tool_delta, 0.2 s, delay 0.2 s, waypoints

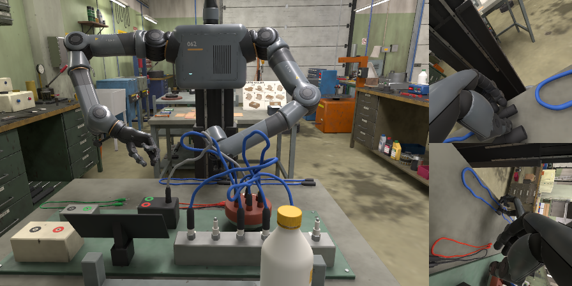R -229 327 911, 50 64 -58, 69 10 72, 20, tips 17 28 123, 25 65 125, 6 65 124, -13 40 67. L 34 457 1072, 9 100 -1, 2 -1 -100, 21, tips 17 -28 124, 25 -66 124, 6 -65 124, -13 -40 67. Base. Camera 473, 0 28 96, 100 1 0

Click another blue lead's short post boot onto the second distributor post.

R500500500500500500499t500501500i500500500m500500500r500500500 L500501502500500500497t500496499i500502500m500501501r500500500 B500500500
